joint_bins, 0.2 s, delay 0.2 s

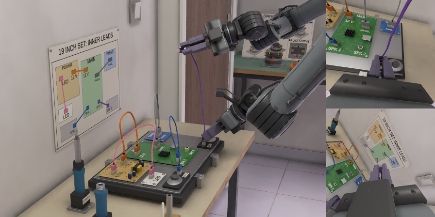R joints 52 46 -82 132 31 -69 -16, 522 -79 370, 92 23 -33, 40 -36 84, 12. L joints 36 1 -97 82 45 -73 -131, 455 -122 83, 74 -7 -67, -9 -100 0, 12. Torso joints 470. Base. Camera 169 1344 645, 27 -91 -30, -96 -28 0

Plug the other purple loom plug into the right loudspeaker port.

128 128 128 128 129 128 128 0 127 128 127 127 128 130 129 0 128 128 128 128
